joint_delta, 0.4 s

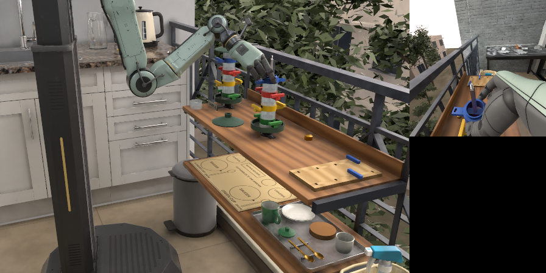R joints -6 6 123 -39 -92 92, 610 -79 222, 63 3 -78, 5 -100 0, 32, tips 20 21 149, 19 90 150, 8 54 76, -14 52 67. Torso joints 669. Base. Camera 78 -1511 570, 19 91 -36, 98 -20 1

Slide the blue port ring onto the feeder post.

R500500499500500500502t500499500i500501500m500500500r500500500 B500500500
